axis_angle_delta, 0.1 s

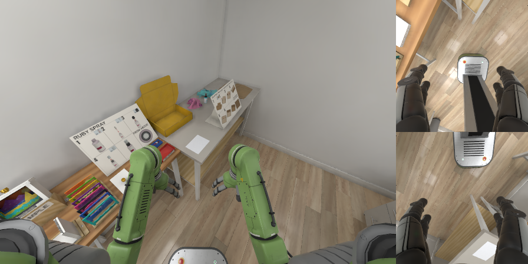R 360 -142 172, 0 0 -100, 0 100 0, 126, tips 18 -74 147, 18 74 147, -18 74 147, -18 -74 147. L 349 168 173, 0 0 -100, 0 -100 0, 126, tips 18 74 147, 18 -74 147, -18 -74 147, -18 74 147. Base. Camera 111 2 778, 72 1 -70, 1 -100 0

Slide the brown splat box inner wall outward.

right position: 0.1 0.0 0.0
left position: 0.1 0.0 0.0; rotation: 0.92 0.38 0.09 0.1
base: 2.4 -4.7 2.5
